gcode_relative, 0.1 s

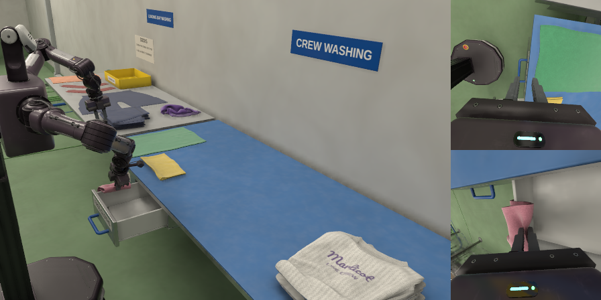R 349 -156 796, 0 50 -87, 1 -87 -50, 7. L 416 192 991, 14 0 -99, 99 -2 14, 25. Base. Camera -130 -1670 1629, 53 75 -39, 82 -57 2

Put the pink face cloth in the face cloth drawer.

T1 G91 G1 X-0.2 Y-10.2 Z-7.9 A-0.4 B0.1 C-0.1 S4.1
